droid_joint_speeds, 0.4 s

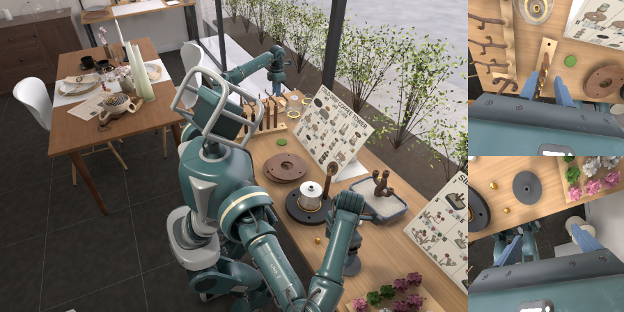R joints 100 95 -74 133 -72 109 48, 268 -370 216, 0 0 -100, -12 -99 0, 97. L joints 108 54 -94 53 -88 105 -8, 528 493 243, 0 0 -100, -12 -99 0, 34. Torso joints 278. Base. Camera -167 -745 1053, 25 71 -66, 92 -38 -7

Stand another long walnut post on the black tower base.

[-0.01, 0.00, -0.01, 0.00, -0.01, -0.01, 0.00, 0.12, -0.13, 0.11, -0.11, 0.21, 0.07, -0.23, 0.09, 0.69, 0.003, 0.000, 0.000, 0.000]
